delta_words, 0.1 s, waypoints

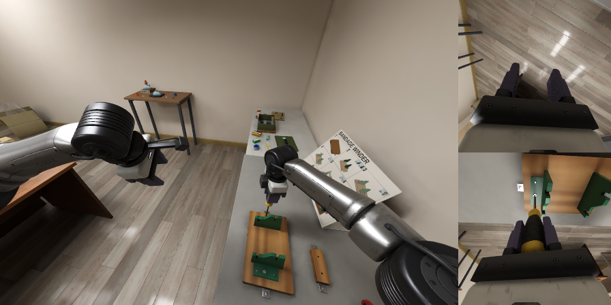R 154 461 353, 0 100 0, 2 0 -100, 31. L -192 285 296, 8 91 40, 4 40 -92, 52. Base. Head 29 37. Camera 654, 0 60 80, 100 0 0

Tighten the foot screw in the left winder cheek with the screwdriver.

R right 1 down 5 cw 43 close 31 L near 1 tipaway 0 B500500500
